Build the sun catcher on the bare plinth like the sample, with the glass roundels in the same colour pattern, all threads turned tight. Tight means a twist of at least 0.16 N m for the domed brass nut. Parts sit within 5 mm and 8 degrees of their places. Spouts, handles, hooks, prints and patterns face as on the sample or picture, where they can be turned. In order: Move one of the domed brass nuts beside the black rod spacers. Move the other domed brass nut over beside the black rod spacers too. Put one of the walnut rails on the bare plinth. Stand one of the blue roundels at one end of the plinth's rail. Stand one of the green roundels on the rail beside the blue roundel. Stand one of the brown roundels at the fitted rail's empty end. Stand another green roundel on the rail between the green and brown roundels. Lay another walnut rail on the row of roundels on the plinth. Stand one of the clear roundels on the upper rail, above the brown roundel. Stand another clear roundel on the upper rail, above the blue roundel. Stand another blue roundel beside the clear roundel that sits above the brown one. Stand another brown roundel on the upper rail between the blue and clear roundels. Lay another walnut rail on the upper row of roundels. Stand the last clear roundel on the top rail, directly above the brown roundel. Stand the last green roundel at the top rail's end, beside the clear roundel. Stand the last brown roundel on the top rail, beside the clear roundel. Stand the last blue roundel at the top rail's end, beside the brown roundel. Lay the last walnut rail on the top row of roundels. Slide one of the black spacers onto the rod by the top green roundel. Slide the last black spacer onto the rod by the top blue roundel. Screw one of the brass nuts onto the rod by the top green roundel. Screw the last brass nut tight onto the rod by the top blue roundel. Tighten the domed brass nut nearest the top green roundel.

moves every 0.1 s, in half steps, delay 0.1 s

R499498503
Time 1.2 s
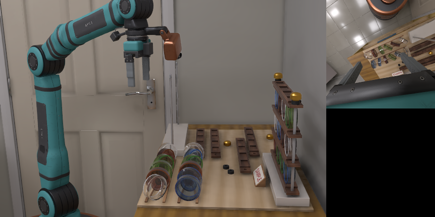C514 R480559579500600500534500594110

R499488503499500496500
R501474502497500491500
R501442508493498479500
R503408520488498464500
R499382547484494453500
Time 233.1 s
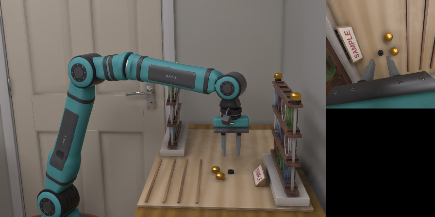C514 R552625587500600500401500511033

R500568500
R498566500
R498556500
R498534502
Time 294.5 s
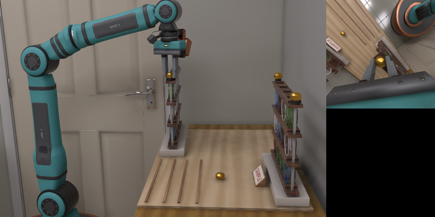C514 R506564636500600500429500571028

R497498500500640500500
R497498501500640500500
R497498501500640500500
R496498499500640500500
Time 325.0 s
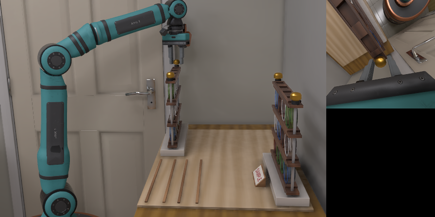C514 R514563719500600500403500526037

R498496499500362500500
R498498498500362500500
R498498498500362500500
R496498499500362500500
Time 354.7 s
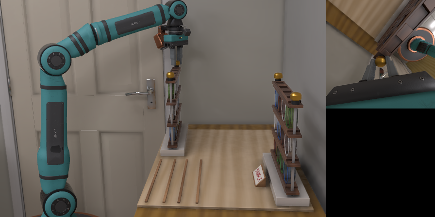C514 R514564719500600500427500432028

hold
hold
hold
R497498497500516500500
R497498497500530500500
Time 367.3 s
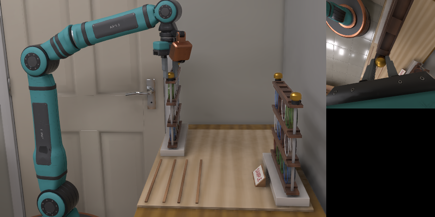C514 R506564636500600500591500540028

hold
hold
hold
hold
R497498501500518500500
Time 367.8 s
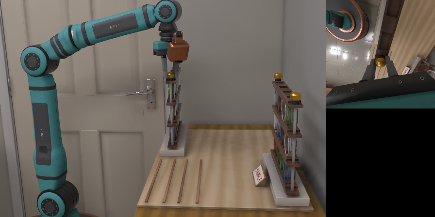C514 R506564636500600500594500534028

R497498501500532500500
R497498501500546500500
R498498501500546500500
R498498502500536500500
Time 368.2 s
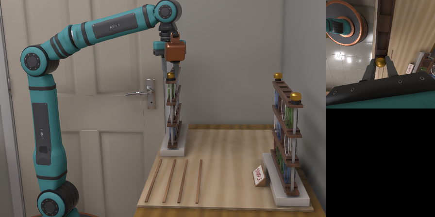C514 R505564636500600500599500515028

R498498500
hold
hold
hold
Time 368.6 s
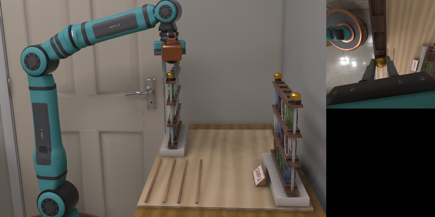C514 R506564636500600500600500506028

R498498500500502500513
hold
hold
hold
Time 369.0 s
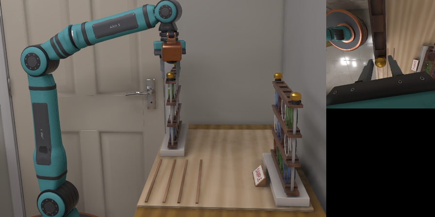C514 R506564636500600500600500506041

R498496500
R498484500
R498468502498498500500
R498444508492492500500
R495428520484484497500
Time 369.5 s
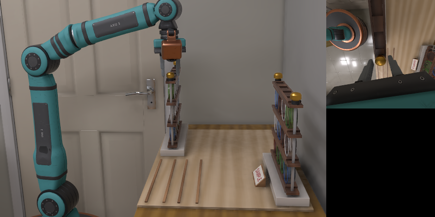C514 R506561636500600499600500507041

R489426539470468494500
R481434559457454490500
R468450574447444487500
R454466582444440482500
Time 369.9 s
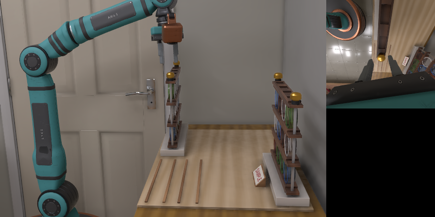C514 R504550644506598479596500528041

R441482587448440478500
R430492586454442476500
R426498586460444473500
R425502583464446471500
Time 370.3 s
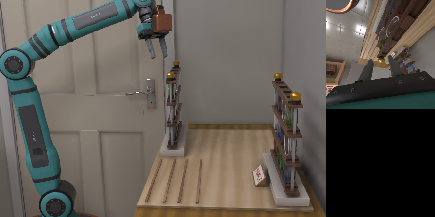C514 R494548658528586459581501558041

R430500581466446468500
R435496578468444466500
R445492575473446465500
R452488569478450466500
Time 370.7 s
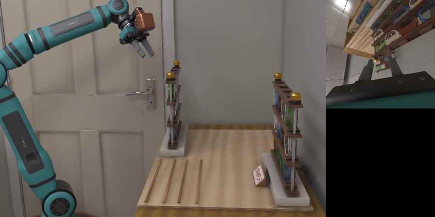C514 R483547671556570456560502580041

R465490557484460472500
R476492540490470480500
R488496523496482489500
hold
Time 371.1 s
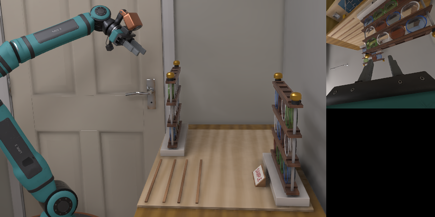C514 R478546678573558463544502590041

hold
hold
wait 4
R502498504
hold
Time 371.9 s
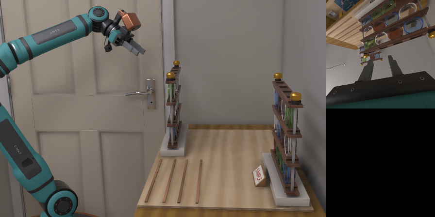C514 R478546679574558465543501590041

hold
hold
hold
R498500501
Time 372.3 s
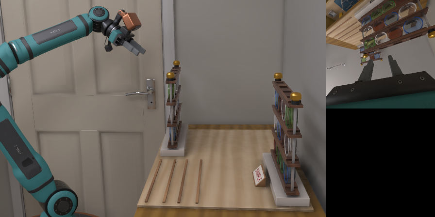C514 R478546679574558465543501590041

hold
hold
hold
hold
